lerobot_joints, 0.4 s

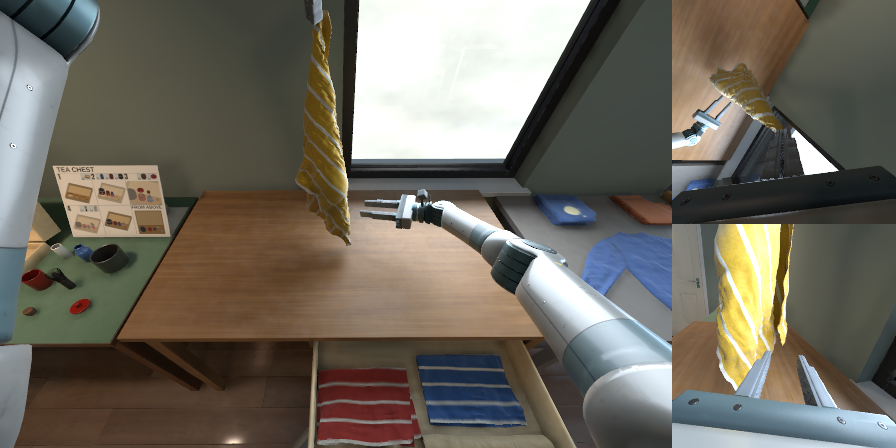R joints 59 23 -76 35 -17 57 70, 819 -108 970, 33 92 -20, 94 -34 0, 48. L joints 118 12 -77 68 76 -96 5, 769 42 1520, 62 0 -79, 60 65 47, 2. Torso joints 851. Base. Head 0 45. Camera 139 -1 1578, 70 0 -71, 0 -100 0
{"right_j1.pos": 58.8, "right_j2.pos": 23.0, "right_j3.pos": -75.5, "right_j4.pos": 34.9, "right_j5.pos": -17.3, "right_j6.pos": 56.7, "right_j7.pos": 70.3, "right_grip.pos": 37, "left_j1.pos": 117.6, "left_j2.pos": 12.1, "left_j3.pos": -77.4, "left_j4.pos": 68.5, "left_j5.pos": 76.5, "left_j6.pos": -95.6, "left_j7.pos": 4.8, "left_grip.pos": 1, "t1.pos": 851.3, "forward.pos": 0.0, "left.pos": 0.0, "turn_left.pos": 0.0, "pan.pos": 0.1, "tilt.pos": 45.1}

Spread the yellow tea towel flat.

{"right_j1.pos": 58.4, "right_j2.pos": 22.5, "right_j3.pos": -75.6, "right_j4.pos": 37.0, "right_j5.pos": -17.5, "right_j6.pos": 53.4, "right_j7.pos": 70.7, "right_grip.pos": 29, "left_j1.pos": 117.6, "left_j2.pos": 12.1, "left_j3.pos": -77.4, "left_j4.pos": 68.5, "left_j5.pos": 76.5, "left_j6.pos": -95.6, "left_j7.pos": 4.8, "left_grip.pos": 4, "t1.pos": 851.3, "forward.pos": 0.0, "left.pos": 0.0, "turn_left.pos": 0.0, "pan.pos": 0.1, "tilt.pos": 44.9}
